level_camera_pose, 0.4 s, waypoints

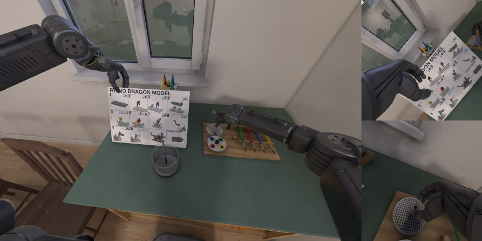R 210 520 517, -25 96 10, 38 0 93, 26, tips 13 20 104, 20 59 105, 5 58 105, -8 34 56, -18 33 50. L -222 245 432, 0 100 0, -31 0 -95, 26, tips 13 -20 104, 20 -59 105, 5 -58 105, -8 -34 56, -18 -33 50. Base. Camera 1395, 0 69 72, 100 0 0
R553630379475596510538500593026t500500500i500500500m500500500r500500500l500500500 L445561358500600500469500405026t500500500i500500500m500500500r500500500l500500500 B500500500

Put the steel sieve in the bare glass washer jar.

R552636380475596511537499593015t500505500i500494500m500495500 Lt500501500i500501500l500500499
